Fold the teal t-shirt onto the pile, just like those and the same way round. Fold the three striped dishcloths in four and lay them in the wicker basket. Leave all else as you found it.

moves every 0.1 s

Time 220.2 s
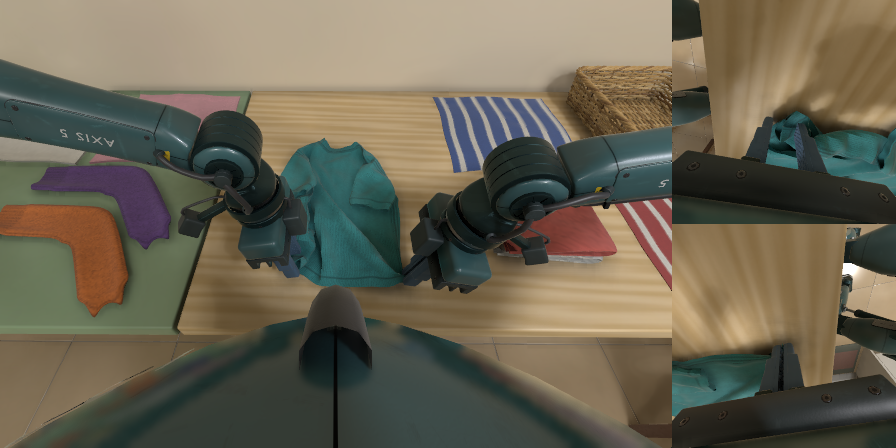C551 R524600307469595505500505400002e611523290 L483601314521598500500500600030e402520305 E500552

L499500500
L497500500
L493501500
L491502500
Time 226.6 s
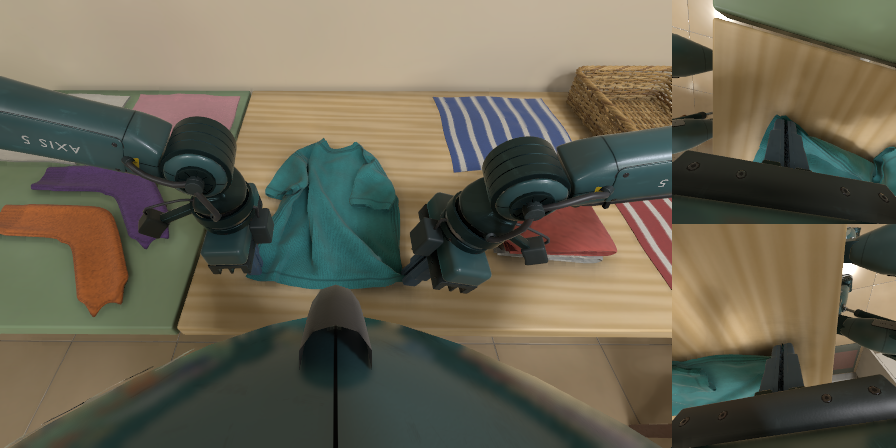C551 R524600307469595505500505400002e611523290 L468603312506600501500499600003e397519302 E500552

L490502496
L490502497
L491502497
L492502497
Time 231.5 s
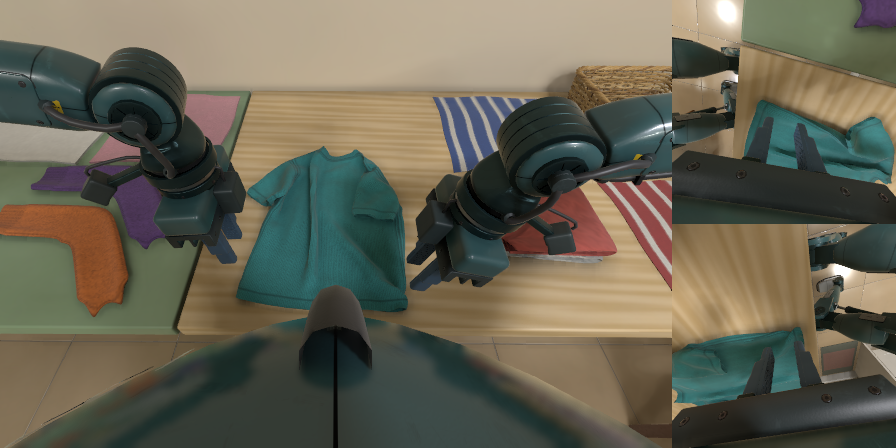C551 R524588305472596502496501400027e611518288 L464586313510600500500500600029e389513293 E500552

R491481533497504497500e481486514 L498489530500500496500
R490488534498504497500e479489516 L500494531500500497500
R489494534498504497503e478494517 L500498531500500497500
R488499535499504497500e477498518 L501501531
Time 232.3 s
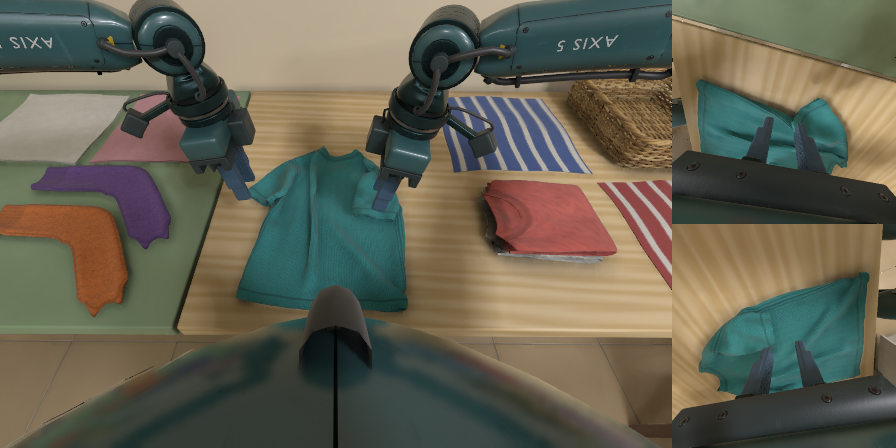C551 R513585334481598500485497401030e592514303 L465585339517599500500500600029e394516299 E500552

R490505522500502498500 L503504520
R495503511 L502503510
R498501504 L501501503
hold
hold
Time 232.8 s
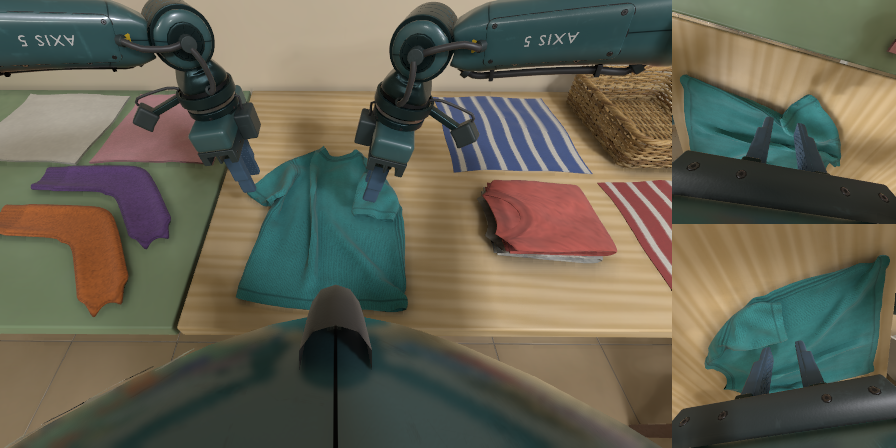C551 R511586338482598500483497401030e587515306 L466586343517599500500500600029e397517301 E500552

R500500500501501499500 L499500501500502500500
R500501500501501498500 L499500502501505501500
R500502499501501497500 L499501503502509502500
R500503500501501496500 L498503504502512503500
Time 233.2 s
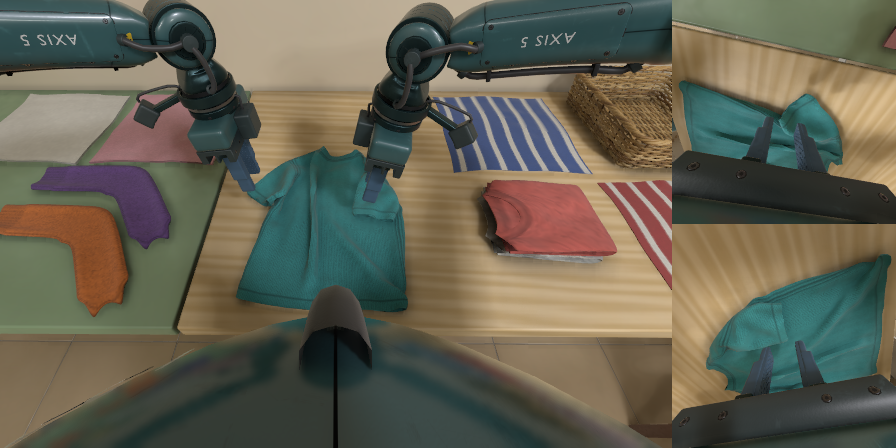C551 R511586338485599501482499402030e586514306 L466586344515599501508498600029e397517301 E500552

R500503500502501496500 L498504505502513503500
R500504501502501495500 L498505505502513503500e507497504
R500506500502501495500 L498506504502513503500e507497504
R500507501502501495500 L498506504502513503500e506500504
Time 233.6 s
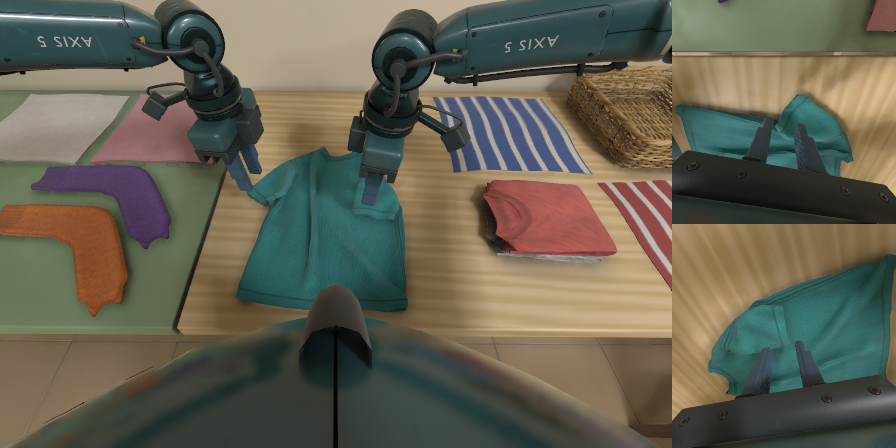C551 R511588338492600504481502402030e583513307 L465588346511599501527496596029e399517303 E500552

R501508500502501496500 L498508504502513504500e505504504
R501508501502501496500 L499509504502513504500
R501508501502501495500 L500509504502513503500
R500508501502501495500 L500509504502513503500
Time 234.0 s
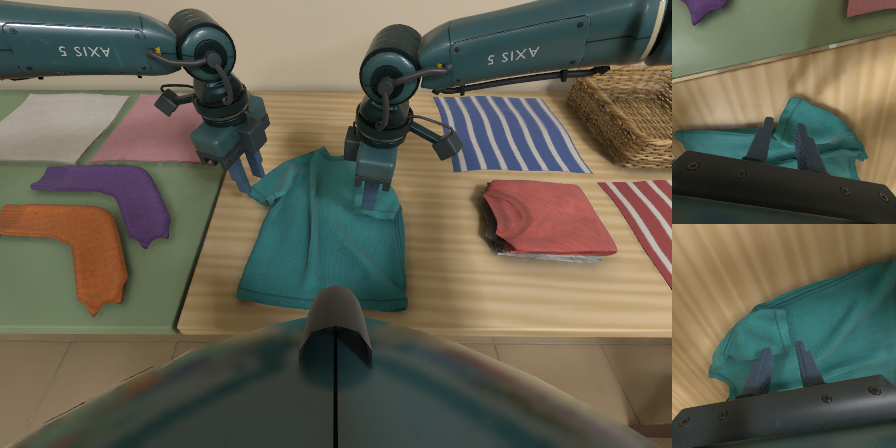C551 R512592339499600507479507402030e579513308 L464591348506600503545495589029e402519304 E500552

R500510500502501497500 L499510504502514503500
R500511500 L500511504502514502500
R500513500 L501514503501513501500
R500514501500500499500 L501516502500512501500
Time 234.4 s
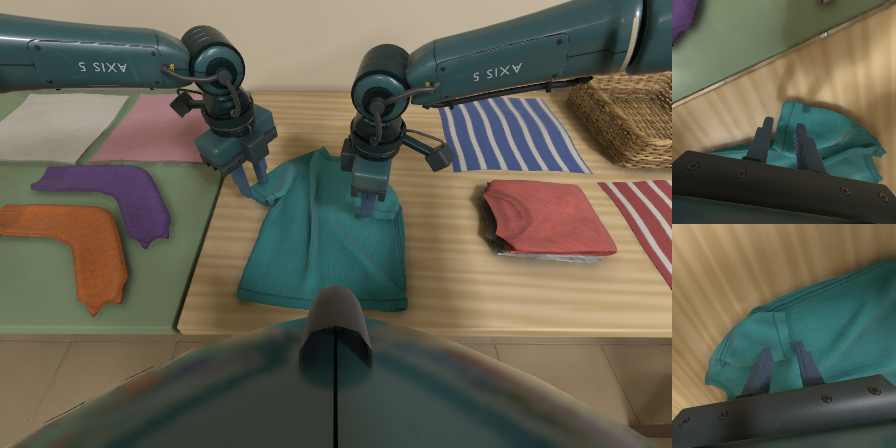C551 R512596339501600509479509403030e577515310 L464596349504600504562494578029e403521306 E500552

R500513500 L501514502500510500500
R500509500 L501510502500507500500
L500504501500504500500
hold
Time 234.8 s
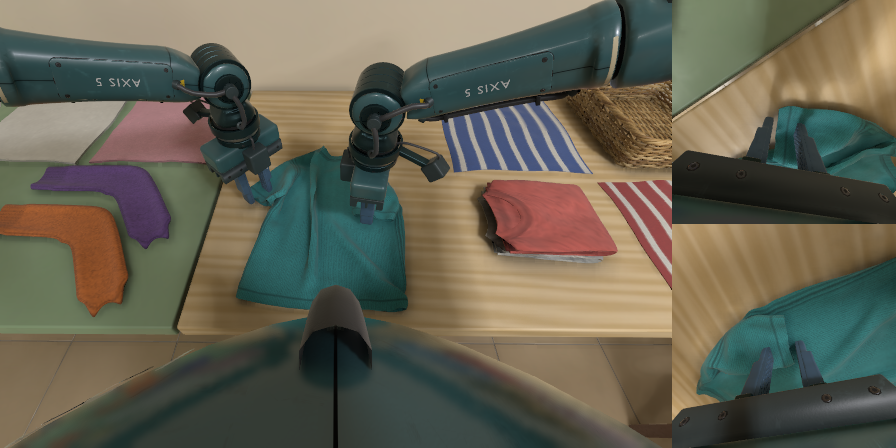C551 R512600339502600509479509403030e576517310 L465601350504600504571495571029e404524307 E500552

hold
hold
R500501500 L500501500
R500503500 L500503500
R500505500 L500505500
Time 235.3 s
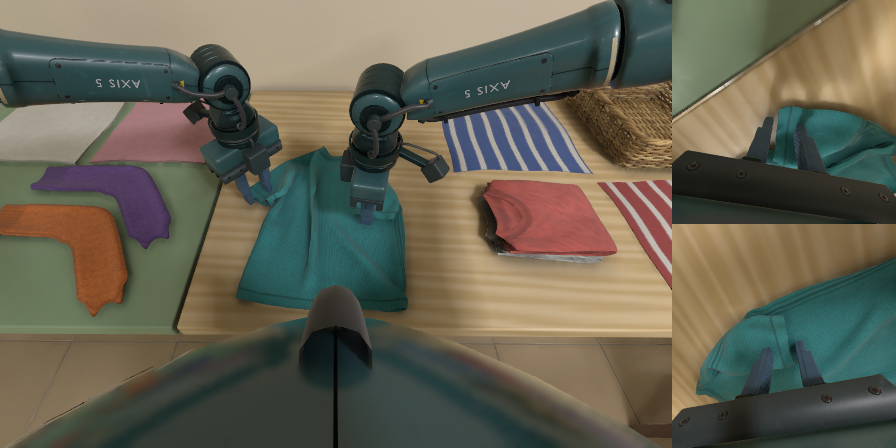C551 R512601339502600509479509403030e576517310 L465601350504600504571495570029e404524307 E500552

R500505501 L500505500
R500504501 L500504500
R500503500 L500503500
L500502500
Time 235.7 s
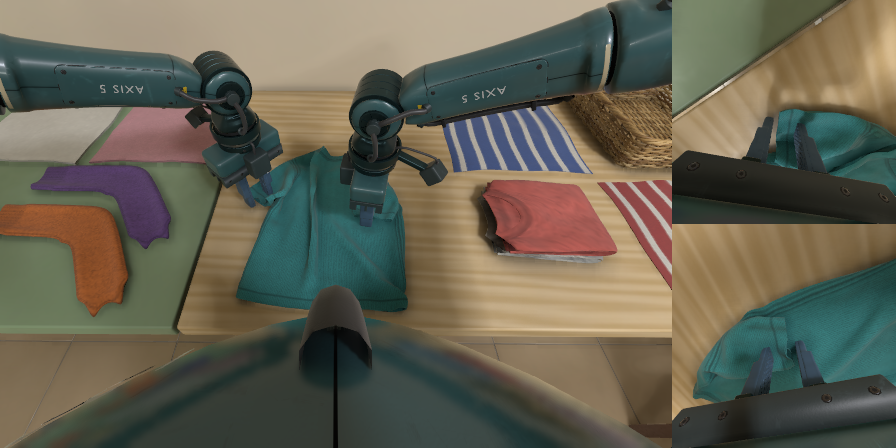C551 R512602339502600509479509403030e576518311 L465603350504600504571494570029e404525307 E500552

R501502500 L500502500
hold
L500502500
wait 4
R500502501500500500493 L500502501500500500497
R501502501 L501502501
R501501502500500500490 L501502502500500500495
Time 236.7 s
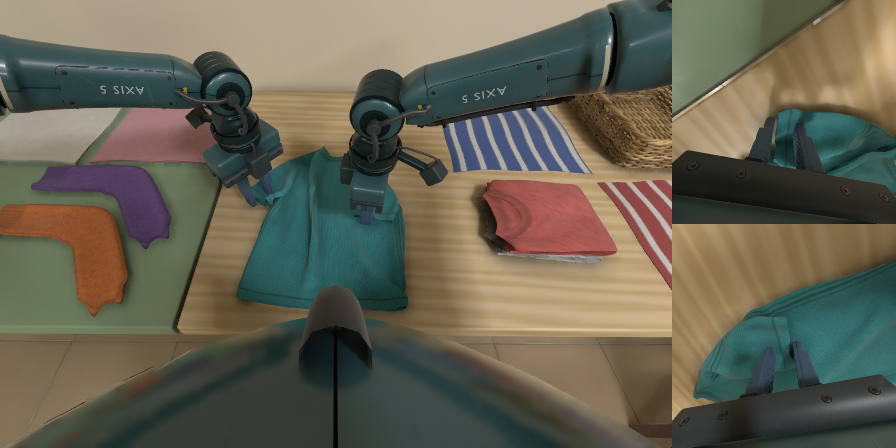C551 R512602339502600509479509403024e576518311 L465603350504600504571494570026e404525307 E500552

R501501503 L502501502
R501502503500500500497 L502502502499500500494
R501502503
R501501503500500500495 L501501501500500500497
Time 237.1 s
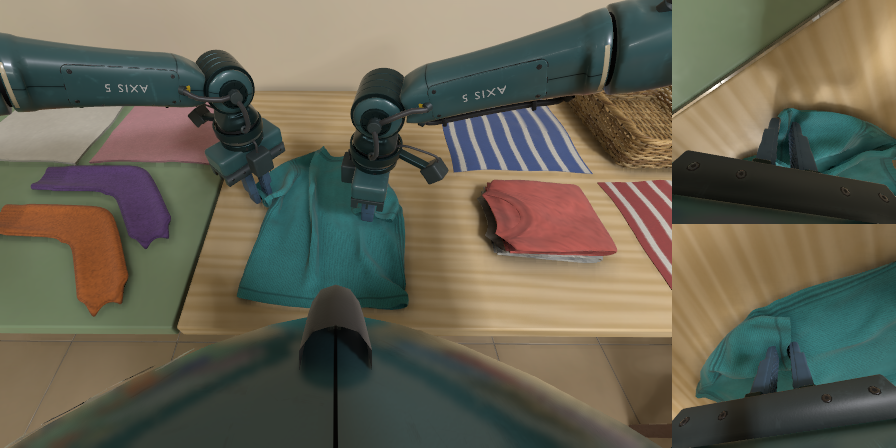C551 R512602341502600509479509403016e576518311 L466603351504600504571494570015e405525308 E500552

L502502502
R500502502500500500497 L502502502500500501496
R501502503 L502501502
R501502503500500500497 L502502502499500500497
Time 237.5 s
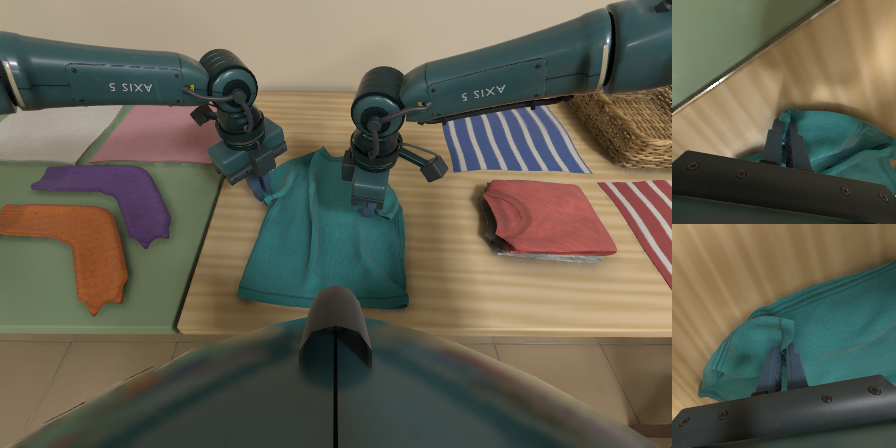C551 R512602342502600509479509403008e576518311 L466603352504600504571494571007e406525308 E500552

R501501503 L502502502
R501502502
L501502501
hold
